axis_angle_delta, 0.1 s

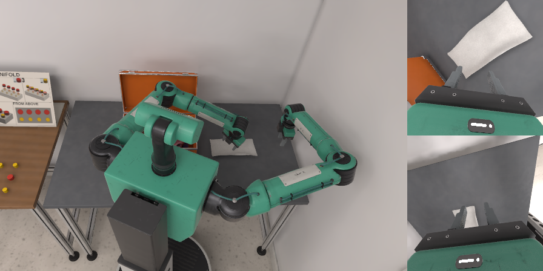R 634 -357 183, 2 1 -100, -92 -39 -2, 42. L 560 -115 105, 21 17 -96, -34 -91 -24, 62. Base. Camera -424 -269 1329, 61 19 -77, 38 -92 8

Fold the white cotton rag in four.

right position: 0.1 -0.2 0.2; rotation: -0.81 0.56 -0.15 0.7
left position: 1.1 -0.3 0.1; rotation: -0.35 0.16 0.92 8.7; gripper: 6.4
base: 0.0 0.0 0.0
